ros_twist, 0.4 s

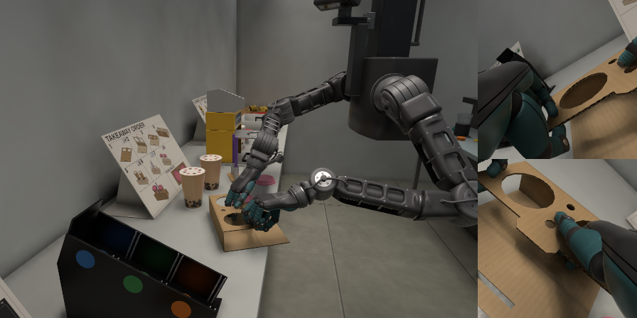R 484 248 784, -15 8 -98, 87 49 -9, 0, tips 56 104 73, 21 103 125, 0 87 123, -13 102 123. L 479 413 812, 48 13 -87, -84 -22 -50, 1, tips 18 -34 109, 19 -55 103, 6 -45 63, -10 -43 56. Camera 515 1173 1246, 0 -96 -30, -100 0 0

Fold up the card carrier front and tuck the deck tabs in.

right_twist: {linear: {x: 0.000, y: 0.000, z: 0.000}, angular: {x: 0.00, y: 0.00, z: 0.00}}
right_gripper: {position: 0.000}
right_thumb: {thumb_x: 0.001, thumb_y: 0.002, thumb_z: -0.006}
right_index: {index_x: 0.000, index_y: 0.000, index_z: 0.000}
right_middle: {middle_x: 0.000, middle_y: 0.000, middle_z: 0.000}
right_ring: {ring_x: 0.005, ring_y: 0.006, ring_z: -0.005}
left_twist: {linear: {x: -0.005, y: 0.000, z: 0.001}, angular: {x: 0.00, y: 0.00, z: 0.00}}
left_gripper: {position: 0.000}
left_thumb: {thumb_x: 0.000, thumb_y: 0.000, thumb_z: 0.000}
left_index: {index_x: 0.000, index_y: 0.000, index_z: 0.000}
left_middle: {middle_x: 0.000, middle_y: 0.000, middle_z: 0.000}
left_ring: {ring_x: 0.000, ring_y: 0.000, ring_z: 0.000}
